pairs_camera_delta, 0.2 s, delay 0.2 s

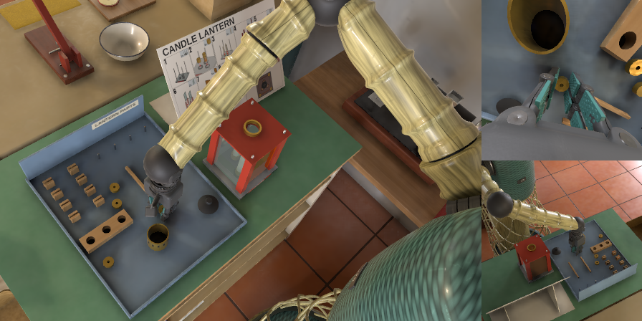R -204 125 1100, -16 51 84, -81 -56 18, 21. Base. Camera 1056, 17 -51 -85

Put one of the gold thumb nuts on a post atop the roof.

position x=+2 y=-7 z=-11 rotation rx=+0.1 ry=-0.1 rz=+0.0 grip=-7 | base forward=+0 left=+0 turn_left=+0.0
